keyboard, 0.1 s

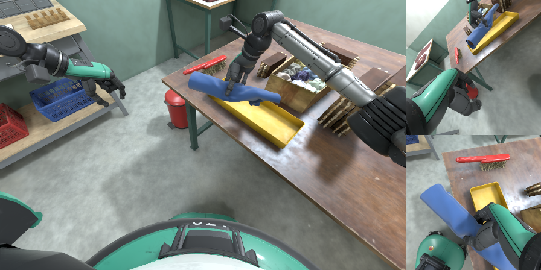R 87 376 439, -29 82 -50, -2 51 86, 23, tips 19 19 125, 21 61 127, 4 53 126, -12 52 121, -28 52 110. L -277 333 352, 0 100 -1, -76 0 -65, 20, tips 15 -22 124, 16 -72 125, 6 -43 74, -10 -41 66, -21 -39 60. Base. Head 4 52. Camera 526, 0 83 55, 100 0 0

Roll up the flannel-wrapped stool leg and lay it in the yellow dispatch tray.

R> d10 f7 w3 e5 x15 L> x1
